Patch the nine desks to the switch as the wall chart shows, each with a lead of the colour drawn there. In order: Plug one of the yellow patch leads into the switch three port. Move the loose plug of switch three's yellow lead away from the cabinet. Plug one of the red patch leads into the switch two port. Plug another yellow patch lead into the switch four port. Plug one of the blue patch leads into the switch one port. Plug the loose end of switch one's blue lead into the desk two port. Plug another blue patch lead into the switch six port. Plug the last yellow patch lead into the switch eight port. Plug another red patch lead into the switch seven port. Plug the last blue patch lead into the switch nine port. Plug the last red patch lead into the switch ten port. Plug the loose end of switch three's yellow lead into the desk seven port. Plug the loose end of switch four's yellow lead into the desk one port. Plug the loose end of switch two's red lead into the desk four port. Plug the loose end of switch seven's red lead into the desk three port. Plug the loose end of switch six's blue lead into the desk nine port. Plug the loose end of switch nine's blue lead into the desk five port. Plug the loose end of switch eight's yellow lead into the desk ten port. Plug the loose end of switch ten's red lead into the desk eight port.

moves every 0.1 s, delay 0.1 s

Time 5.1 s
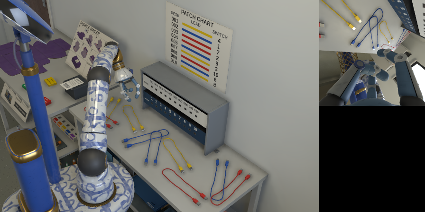C537 R469771634537582456553443438034t500528602i520512647m480512647e443709581

R506522505
R509533508
R512541509
R514548511
R514552512
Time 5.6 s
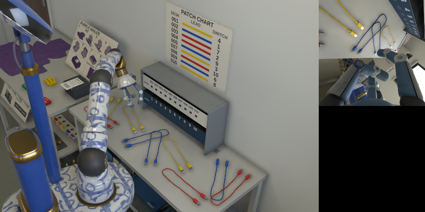C537 R473785638537582456553442438034t500528602i520512647m480512647e444717586

R512549511
R510544509
R506534505
R502525502
R501513500
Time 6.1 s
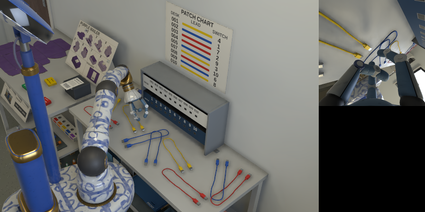C537 R479809643537582456553442438034t500528602i520512647m480512647e447734593

R500504500
R500500500
hold
R500500500
R500504498500501500500
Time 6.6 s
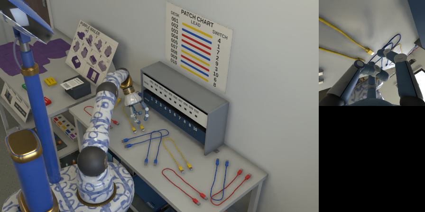C537 R479813643537582456553443438034t500528602i520512647m480512647e448736593

R501510497500502500500
R501515497500502500500
R501516497
R500513498
R500508500
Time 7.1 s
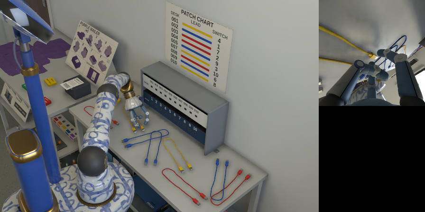C537 R479819641536582455552442437034t500528602i520512647m480512647e448738594

R500504500
hold
hold
hold
Ri493496500m507496500
Ri487492494m513492494
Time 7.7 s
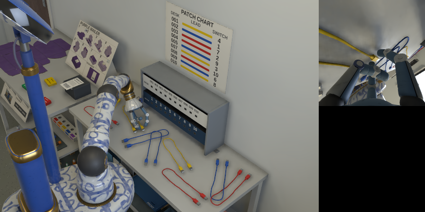C537 R479821641536582455552443436034t500528602i520512647m480512647e448739594

Ri487492493m513492493
Ri487493493m513493493
Ri486495492m514495492
Ri484498492m515497492
Ri485500492
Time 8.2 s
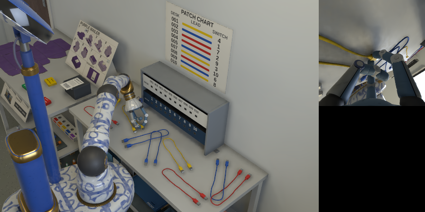C537 R479821641536582455552443436021t500528602i512503643m487504644e448739594

Rt500500498i485501493
Rt500499497
Ri486501494
hold
hold
Rt500501501i504503499m496503499
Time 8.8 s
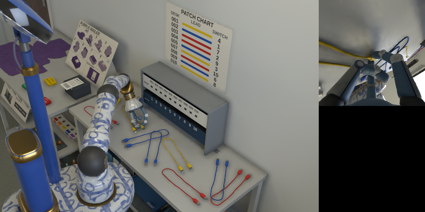C537 R479821641536582455552443436019t500527599i511502642m487505644e448739594

Ri506504499m494503499
Rt500501502m494503499
Rt500500502i506503498m494503498
Ri506505502m496503502
Rt500499498i503504504m500502503
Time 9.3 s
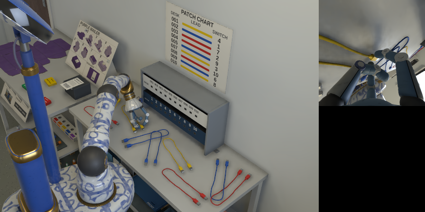C537 R479821641536582455552443436030t500528602i518506640m480508642e448739594

Ri498501502m504500502
Ri497500502m503500502
Rt500500499i498501502
Rm500501502
Rt500500501i500501502
hold
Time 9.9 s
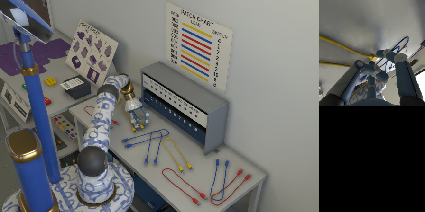C537 R479821641536582455552443436031t500527599i518511646m481510647e448739594

R500500500500501500500t500501502
R500500501500506500500t500501502
R501500503500511500500t500501502
R501500504500513500500
R501501503500512500500
R502501501500508500500
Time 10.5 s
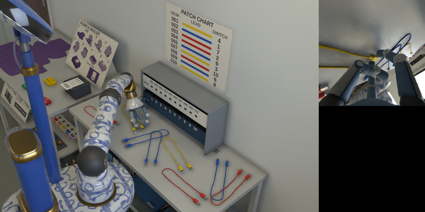C537 R478821642530582451543443430032t500529602i518511646m482510647e450747595

hold
hold
Rm500498500
Ri494496501m499499500
Ri487492493m499500500
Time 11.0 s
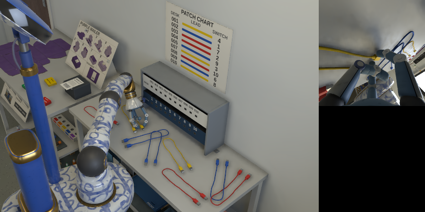C537 R478821643530582452540443428032t500529603i518511646m482511647e450749595

Ri487492493m509494498
Ri489492494
Ri493496497
Ri493497496
R505499500i492497495
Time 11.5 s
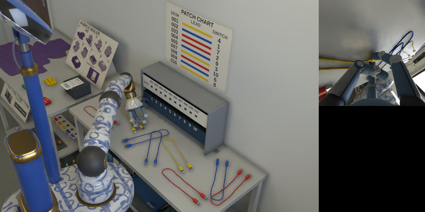C537 R478821643530582451540443428022t500529603i508503642m483511647e450749595

hold
Ri492496495
Rt500499498i491496494
Rt500499497i490495494
hold
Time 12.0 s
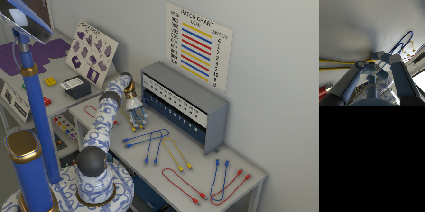C537 R478821643530582451540442429021t500528602i508501641m483510647e450749595

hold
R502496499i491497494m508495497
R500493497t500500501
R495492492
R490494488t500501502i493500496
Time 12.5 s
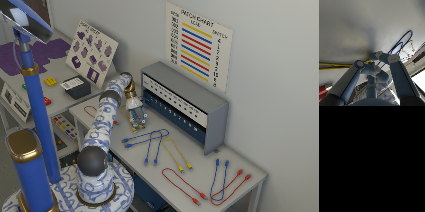C537 R478820642530581450540442429020t500528600i505497639m483509648e450747595

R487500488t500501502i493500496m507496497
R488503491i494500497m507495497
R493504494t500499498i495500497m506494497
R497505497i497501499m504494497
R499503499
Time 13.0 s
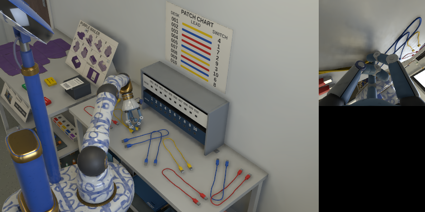C537 R473820637527582449538443427020t500528602i502493635m484509647e448738594

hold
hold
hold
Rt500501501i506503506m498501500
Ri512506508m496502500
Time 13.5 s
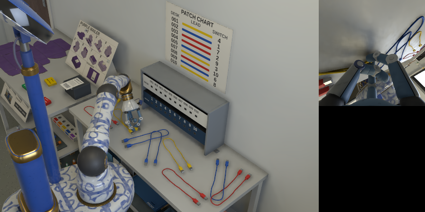C537 R472821637526582449538443427020t500527600i502492635m484509647e448738594

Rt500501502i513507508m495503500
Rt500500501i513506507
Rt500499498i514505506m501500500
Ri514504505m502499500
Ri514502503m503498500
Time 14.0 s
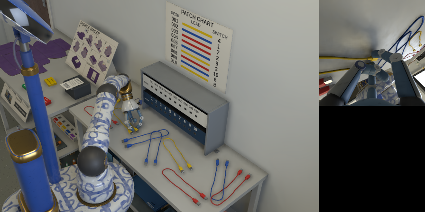C537 R472821637527582449538443427028t500528600i514501643m480512647e448738594

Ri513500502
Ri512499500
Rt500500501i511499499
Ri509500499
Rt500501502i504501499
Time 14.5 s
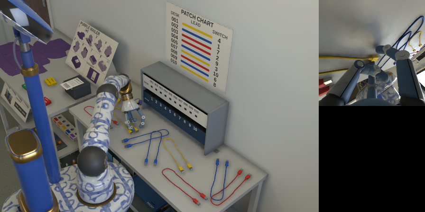C537 R472821637527582449538443427035t500527600i528503644m482510647e448738594

Rt500501502i497502500
R498499501500496500500t500501502i489503501
R497498502500492500500i489504501
R497498501500494500500i492503502e499495499
Ri496502502
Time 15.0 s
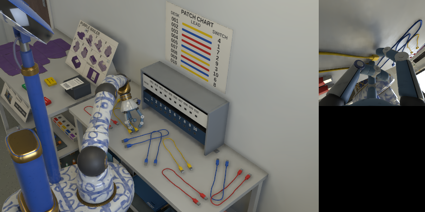C537 R471820637530582451543443430032t500529602i521507644m482510647e446737593

Ri498502501
Ri499502501
Ri493498501m507496500
Ri486494493m513492493
Ri486493493m513492493
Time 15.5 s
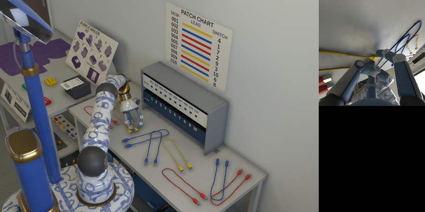C537 R471820637530582451543443430027t500529602i516509647m485509647e447737593

Ri487493492m513493492
Ri486496492m515496492
Ri485498492m516498492
hold
Ri485499493
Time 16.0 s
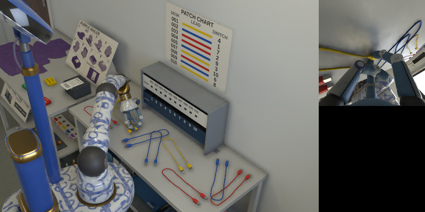C537 R471820637530582451543443430020t500529602i512503643m488503644e447737593

hold
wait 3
R501488500500499500500
R501477500500497500500
R503471499500490500500
R506471499500481500500
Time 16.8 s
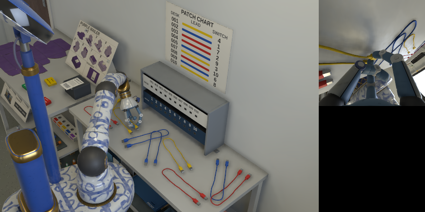C537 R472816638531582452545443431020t500529602i512503643m488503644e447733592

R508475499500475500500
R509481499499471500500
R509484499499469500500
R509485498500469500500
R510486498500470500500
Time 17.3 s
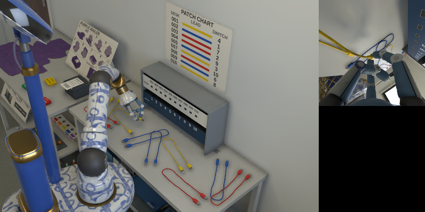C537 R476804638549582470571443459020t500529602i512503643m488503644e443714584

R510488498499470500500
R511490499499470500500
R511491499500470500500e508474475
R511493498500470500500e510476475
R511495498500469500500
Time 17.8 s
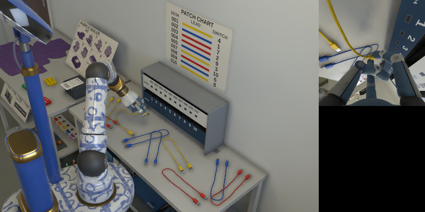C537 R482798638558582501582442504020t500529602i512503643m488503644e444698571

R512496499500469500500
R514497501500471500500
R519502506499475500500
R522507511499480500500
R522510513500488500500
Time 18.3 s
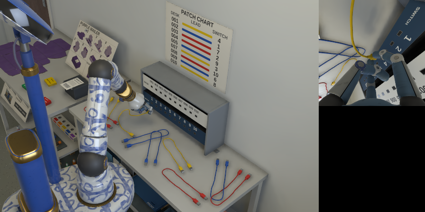C537 R489797640549582530567442546020t500529602i512503643m488503644e450690561

R518510512
R510507508
hold
hold
hold
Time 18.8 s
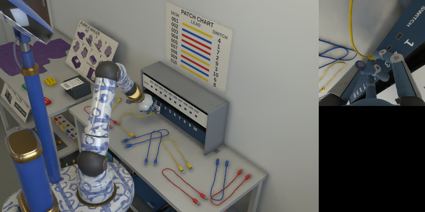C537 R496801645545582535562443553020t500529602i512503643m488503644e455693565

R501499501501499500500
R502499503502499500500
R503499504
R504499504
R506499504t500499498
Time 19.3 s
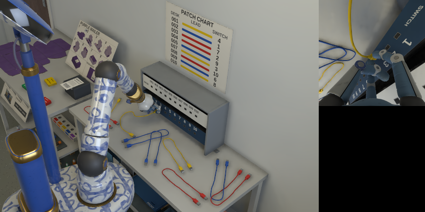C537 R497800646545581537562442553020t500529602i512503643m488503644e455693565

R506500504
R504500503
hold
hold
hold
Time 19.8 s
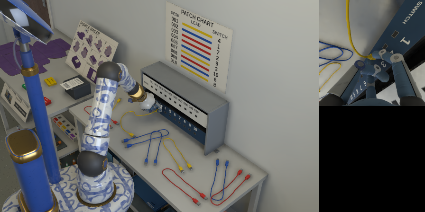C537 R499800647545581537562442553019t500528600i512503643m488502644e456694565

Rt500501502i483495490m518495489
Ri482495490
Ri482496490m518496489
hold
Rt500499498i483499491m518498490
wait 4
R503501503504500496500
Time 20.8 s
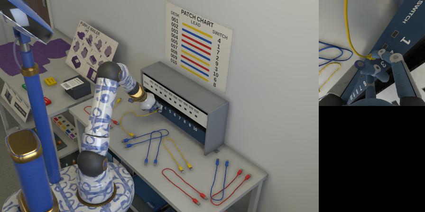C537 R499800648545581537562442553019t500528600i512501642m488500643e456694565

R506502505507500491500
R507501507510500488500
R508499507511500488500
R508499508507500492500
R509499509503500496500
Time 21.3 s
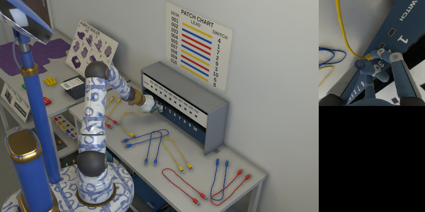C537 R501800649556569546552427545019t500527600i512497640m488496641e443697570

R508499507
R506500505
R503501502
R500501500
R497502498
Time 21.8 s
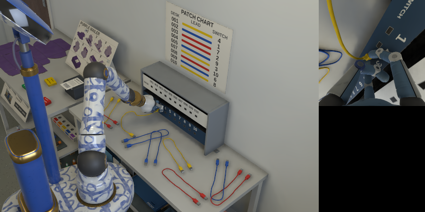C537 R502800650558566548550425543021t500528600i511494639m487493639e442698571

R496502497
hold
R499501500
hold
hold
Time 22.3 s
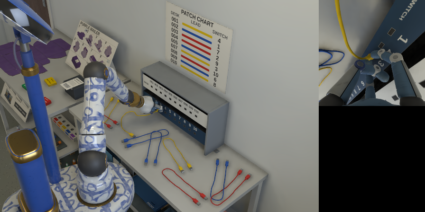C537 R501801649558566548550425543019t500527600i512499641m487498642e442697571

Rt500500499i503503500m500503498
Ri508504499m492504499
Ri508504499m492504499
R500499500t500500501i508504498m492504498
Ri507506502m493507501
Rt500501502i502506505m499506504
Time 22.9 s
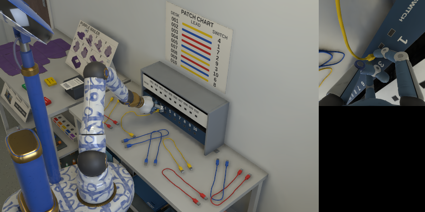C537 R501801649558566548550425543029t500528600i519504640m480502640e442697571

Rt500501502i496503503m504504503
Ri495502503m506502503
Ri497501503m503502503
Rm501502503
Ri500503503
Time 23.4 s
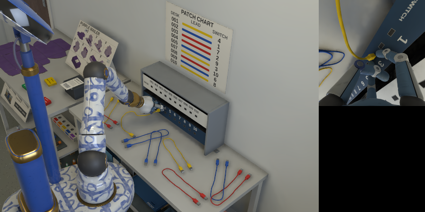C537 R501801649558566548550425543030t500529602i518509645m481509645e442697571

Ri501504503m500502502
R500499500i502506503m500503502
R496492496i504507503m500504502e494494494
R490484491500501500500i505508502e489488487
R481481486500507501500i504505500m500501500
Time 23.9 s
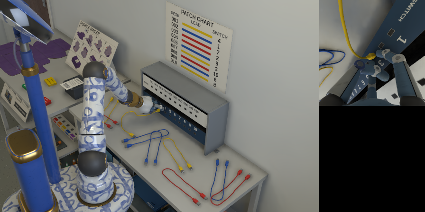C537 R500800648558566548550425543032t500529602i518512648m482512648e441696570

R475484483499515502500i500498498m500498499
R478492487499517502500i498495498
R489499493499510501500i497495498m500498499
R497501498499504500500i498497499
hold
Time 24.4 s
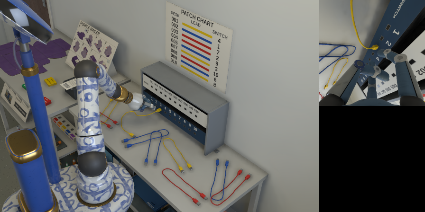C537 R490793642565567537558426533033t500529602i520512647m482511647e435692564

hold
R493502497500508501500
R485505494499518502500
R480508492499524503500
R479510491499528503500
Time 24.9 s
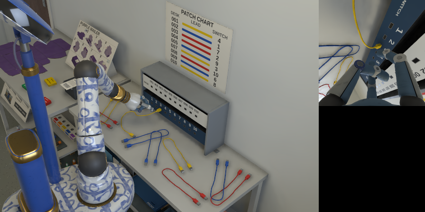C537 R488794640568568527563427525032t500529602i519511647m482510647e434694566

R478511491499530503500
R478511491500530504500
R479512491500530504500
R480512491501529503500
R480512491501529503500
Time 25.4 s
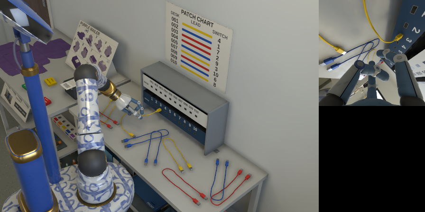C537 R476800634568573489572431488032t500529602i519511646m482510647e431704576

R480511491501529503500
R483513492501527503500
R486516493501523502500
R491519495501515501500
R496520498501507501500
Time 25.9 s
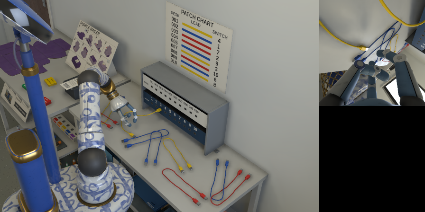C537 R466807629551576460560435453032t500529602i519511646m482510647e432716585

R499513499
R500504500500501500500
hold
hold
hold
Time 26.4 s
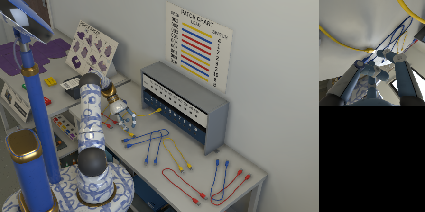C537 R464813628548576457557435449032t500529602i519511646m482510647e432720587

hold
R502503496500498500500
R503507493500497500500
R502513494
R501518498
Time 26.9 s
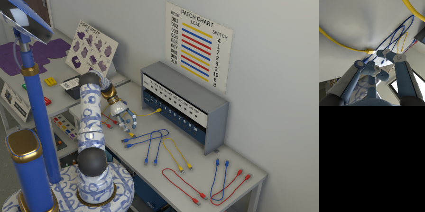C537 R465814626549576458558435450032t500529602i519511646m482510647e432719586

R500516499
R500509500
R500504500
hold
hold
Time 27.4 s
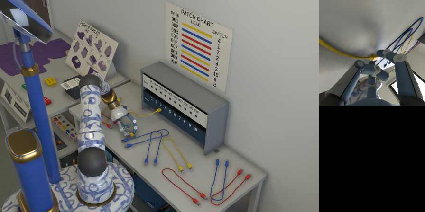C537 R466821626549576458558435450031t500529602i519511646m482510647e432723588

hold
Ri491495498m510494497
Ri487492493m513492493
Ri487492493m513493493
Ri487493492m513494492
Ri486496492m514496492
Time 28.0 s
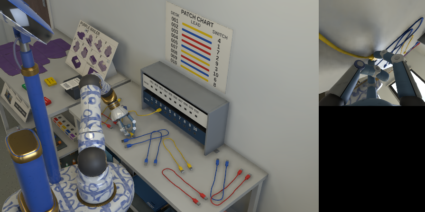C537 R466821626549576458558435450022t500529602i513505644m488505644e432723588

Ri485498492m515498492
hold
Rt500499498
Rt500499497
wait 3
R500491499
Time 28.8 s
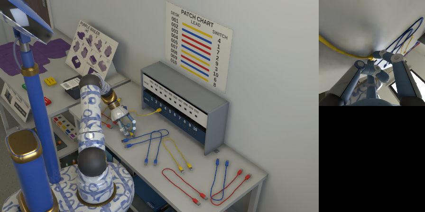C537 R466821626549576458558435450020t500528599i513504643m488503643e432723588

R499481498
R492476494500505500500
R483477489500511500500
R474487483500517500500
R468499478500521500500e499497498
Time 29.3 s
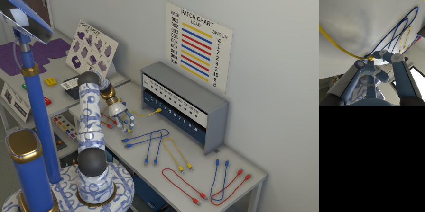C537 R462812623546577455554436446020t500527599i513504643m488503643e431717585

R470510479499520500500
R477517484499516501500
R486518491500510501500
R495516497
R500511499
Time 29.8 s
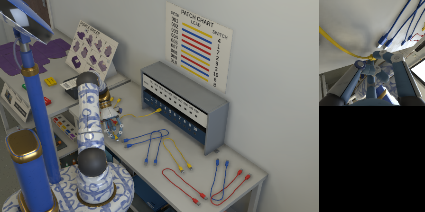C537 R448817614530577443536436432020t500528599i513504643m488503643e430718585

R500506500
R500502500
hold
hold
hold
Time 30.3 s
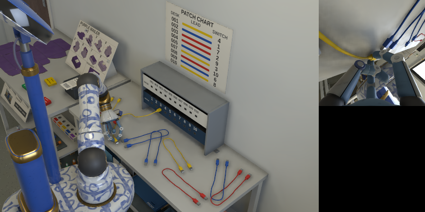C537 R448820614530577443535436432020t500527599i513504643m488503643e430720586

R500500500t500500499i504503499m496503499
Ri506504499m494504499
Ri506504499
Rt500500501i506503499m494503499
Ri505504502m495504502
Rt500500502i501502503m498503503
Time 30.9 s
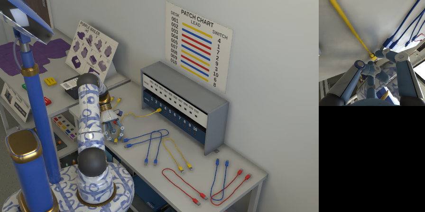C537 R448820614530577443535436432029t500528599i519508642m482507642e430720586

Rt500500502i497501502m502501502
Rt500501502i496500502m503500502
Rt500501502i498500502m502501502
hold
hold
